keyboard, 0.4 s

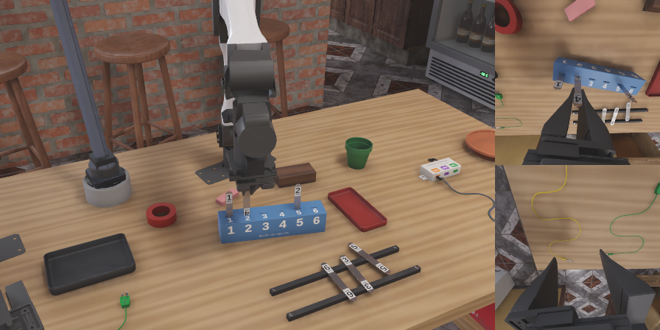R -335 520 416, 1 100 0, 81 -1 58, 75. L -4 530 769, 0 100 -3, 99 0 17, 12. Camera 641, 0 53 85, 100 1 0

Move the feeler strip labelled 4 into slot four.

L> d44 r27 w9 k1 l1 x4
